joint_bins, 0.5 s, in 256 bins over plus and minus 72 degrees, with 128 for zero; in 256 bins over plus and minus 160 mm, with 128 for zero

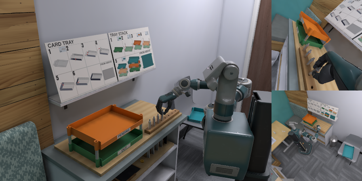R joints 75 121 -77 119 126 -45 -42, 346 -423 895, 18 9 -98, 87 44 20, 8, tips 15 34 124, 21 56 125, 4 58 125, -13 52 122, -27 55 110. Torso joints 542. Base. Camera 172 913 1566, 23 -90 -36, -97 -25 0

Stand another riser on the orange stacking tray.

124 123 161 124 127 108 151 0 128 127 129 128 128 128 128 128 128 128 128 128 128 128 128 128 128 128 128
